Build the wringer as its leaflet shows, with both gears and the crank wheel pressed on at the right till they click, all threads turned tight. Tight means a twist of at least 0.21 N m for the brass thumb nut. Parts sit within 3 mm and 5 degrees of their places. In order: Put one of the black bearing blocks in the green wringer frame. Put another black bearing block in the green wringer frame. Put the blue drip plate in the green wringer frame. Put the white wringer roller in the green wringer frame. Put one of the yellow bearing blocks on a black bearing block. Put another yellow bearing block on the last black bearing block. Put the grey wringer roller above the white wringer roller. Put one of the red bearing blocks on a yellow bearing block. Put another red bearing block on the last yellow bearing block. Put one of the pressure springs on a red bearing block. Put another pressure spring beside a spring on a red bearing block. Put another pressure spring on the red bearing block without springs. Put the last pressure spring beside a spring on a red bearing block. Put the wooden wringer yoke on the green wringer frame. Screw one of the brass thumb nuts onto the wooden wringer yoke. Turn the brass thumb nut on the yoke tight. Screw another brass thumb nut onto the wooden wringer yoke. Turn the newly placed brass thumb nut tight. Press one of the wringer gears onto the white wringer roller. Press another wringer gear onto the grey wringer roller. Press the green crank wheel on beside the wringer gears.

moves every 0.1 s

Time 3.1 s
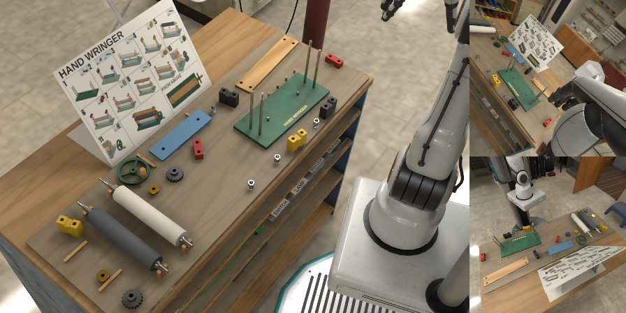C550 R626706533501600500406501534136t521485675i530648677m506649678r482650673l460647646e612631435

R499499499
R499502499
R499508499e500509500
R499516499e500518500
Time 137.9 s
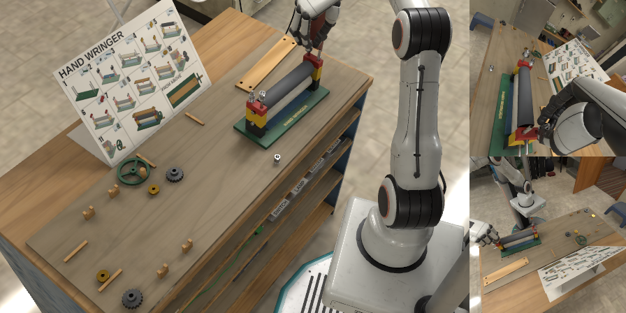C550 R565743557494600498405494470005t521551676i534577678m508578678r485561579l469560572e602667471

R499514498t500502500i500499500m500499500
R500508499t500499500i500501500m500501500
R500503499i500501500m500501500
Rt500498500i500502500m500502500
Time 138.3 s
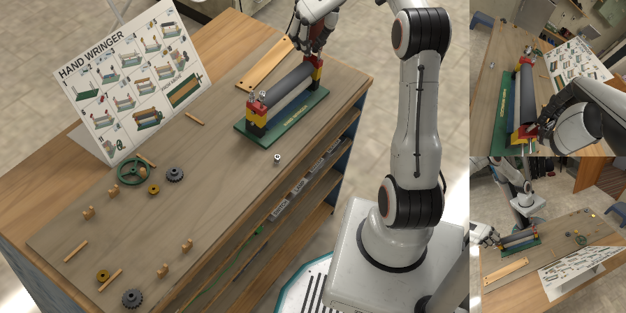C550 R565748557494600498405494470008t521550677i534579678m508580678r485561579l469560572e602668472

Rt500497500i500503500m500503500
Rt500494500i500508500m500507500r500499502l500499502
Rt500496500l500500504
Rt500499500r500497508l500498505
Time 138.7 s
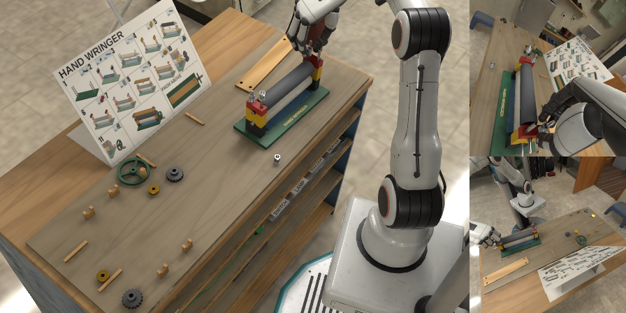C550 R565748557494600498405494470020t521545677i534586678m508586678r485560582l468559575e602668472

Rr500498505l502497508
Rr501496506l501498505
R500493499r501498505l501500504
R500481498l500500502
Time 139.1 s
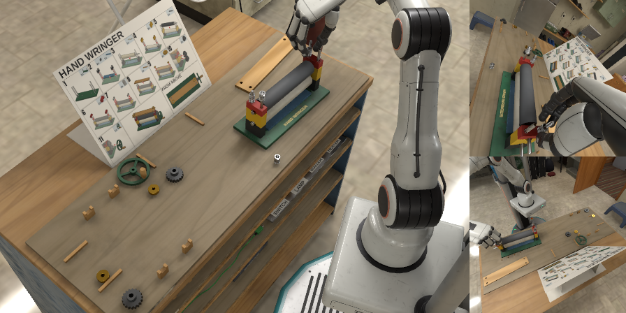C550 R565746557494600498405494470020t521546677i534587678m508587678r486556590l469557581e602668471

R500469492t500498500i500502500m501502500r500500503l500500502
R499462483500499499500r500501502
R498463472500498499500r499501502l501499501
R498468462500497499500r499501502l501499501
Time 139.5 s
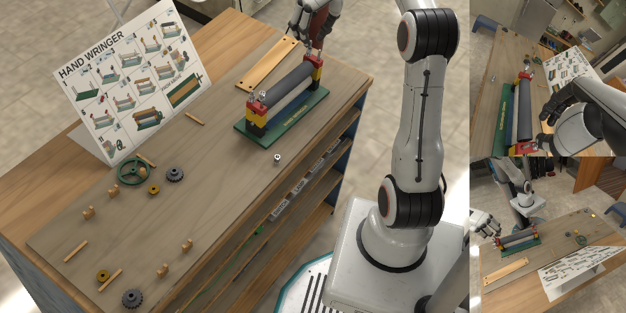C550 R564732550495600499405495469023t521544677i534589678m509589678r486556592l469557583e602662463

R498474457499496499500
R498477455499496499500l500499501
R496479453499496499500
R494482452499496499500
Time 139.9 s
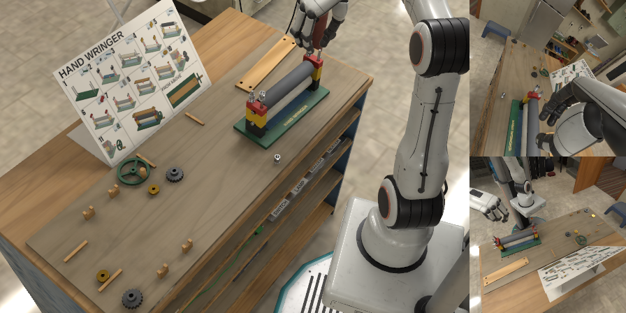C550 R563721529496600500407497463024t521544677i534589678m509589678r486557593l469555584e602654445

R492489452499495499500
R488497451499495499500l501500500
R484507454498495499500
R480516457498495499500
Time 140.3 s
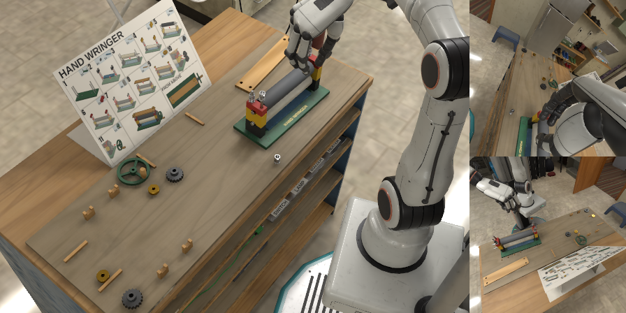C550 R557722508498600500410498456024t521544677i534589678m509589678r486557593l470555584e603651428

R478524464499496499500
R476530468499496499500
R475534471499496500500
R475536473500496500500
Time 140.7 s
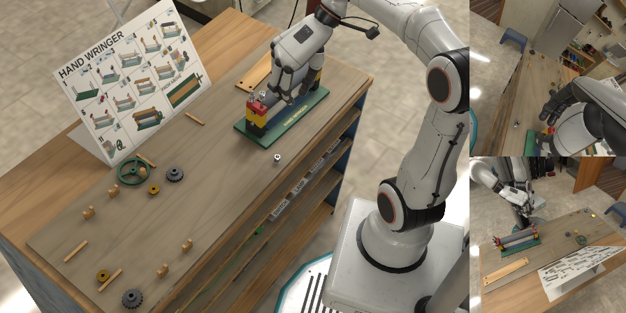C550 R547733496500600500413500451024t521544677i534589678m509589678r486557594l470555584e604650420

R477537474500496500500
R478537476500497501500
R482540480500498501500
R489542487500498501500
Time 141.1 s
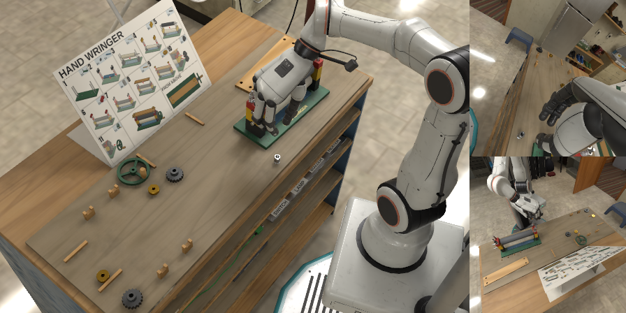C550 R537752486502600500415502447024t521544677i534589678m509589678r486557594l470555584e603650421

R495539493
R499532498
R500520500
R500509500
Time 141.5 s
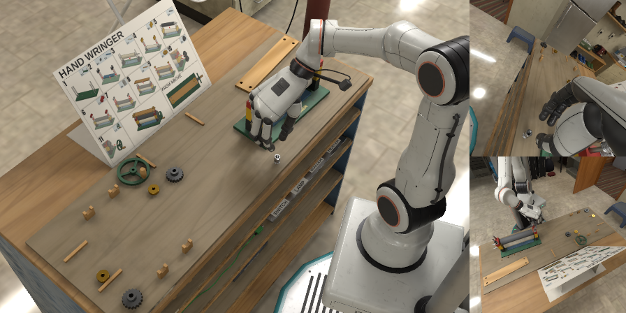C550 R536764485501600500416501446024t521544677i534589678m509589678r486557594l470555584e601651426

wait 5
R500500500
hold
hold
hold
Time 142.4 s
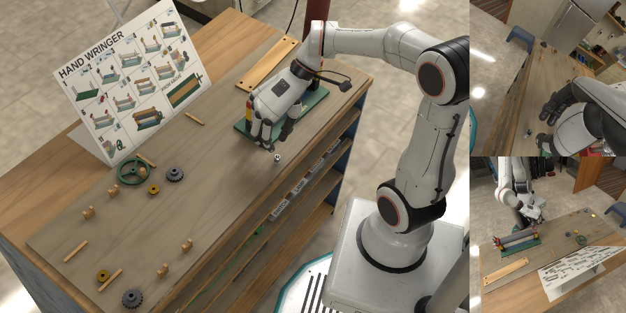C550 R536764485500600500416500446024t521544677i534589678m509589678r486557594l470555584e601651426

R502508498
R504518496
R504522494
R504521495
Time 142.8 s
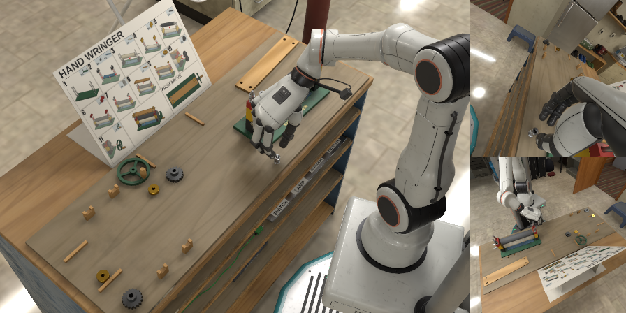C550 R537770484501600500416500446024t521544677i534589678m509589678r486557594l470555584e600651428

R503518497
R501514498t500504500i500496500m500496500
R500511499t500506500i500494500m500494500
R501510499i500493500m500494500
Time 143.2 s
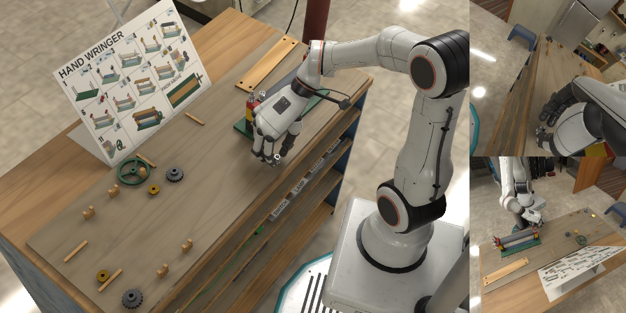C550 R538777483501600500416500446020t521546677i534587679m509587678r486557594l470555584e598651431

Rt500506500i500493500m500494500
R500501500t500505500i500493500m500494500
Rt500506499i499493499m500494499
Rt501503499i499497499m499498499
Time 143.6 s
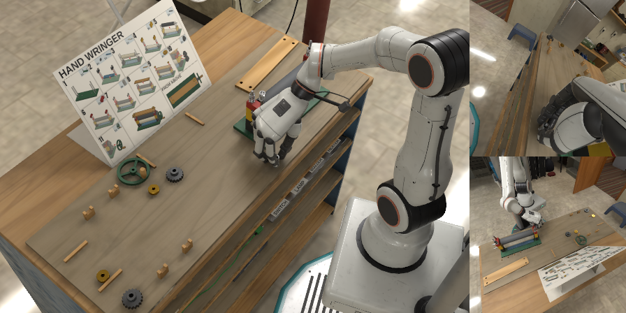C550 R538779483500600500416500446007t521551677i534579679m509580679r486557594l470555584e598652432

Rt501508497i499497498m499497498r500500498l500500498
Rt502513496i499495498m499495497r500500496l501500496
R500499500t502514495i498494497r500500496l501501496
R500494500i498493498r500500496l501501496
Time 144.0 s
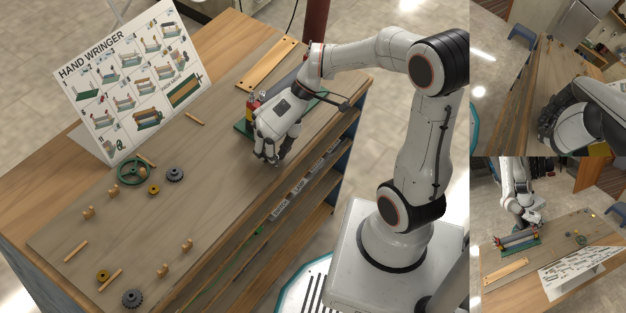C550 R538779483500600500416500446005t521553676i534579678m509579678r486557590l470556581e598652431

R502488500t501512496r500501496l501501496
R511481500m500494498r500501496
R522477502i498492497r500501496l500501497
R533477506r500501496l500501497
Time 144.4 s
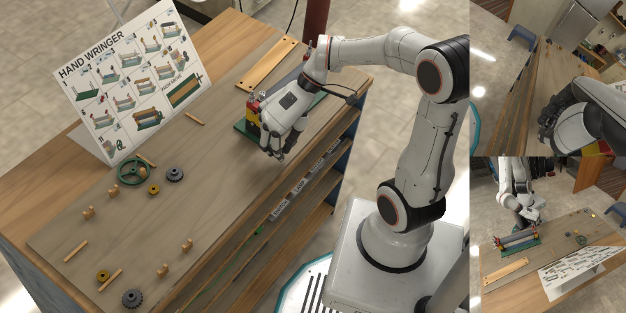C550 R543772483500600501416500446004t521553676i534579679m509579678r486557585l470557577e601651425

R539479512499500500500
R532478524r500501496l500501497
R522478536498500500500
R514478543
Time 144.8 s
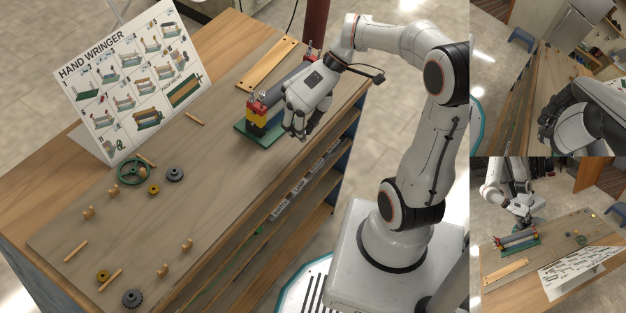C550 R555763491498600500416498446004t521553676i534578678m509579678r486558581l469558574e602651426

R511479545r499502499l500501499
R510478545
R510478545499500499500
R510477545499500500500r500502499
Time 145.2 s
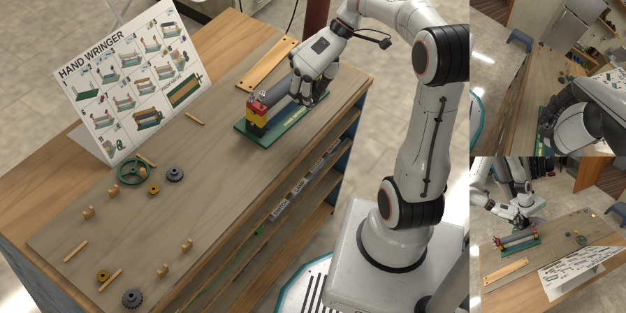C550 R561753510498600498416497446004t521553676i534578678m509579678r486560580l469559572e601653440

R510478545
R510478544500500500500
R510478544
R510478545500500500500
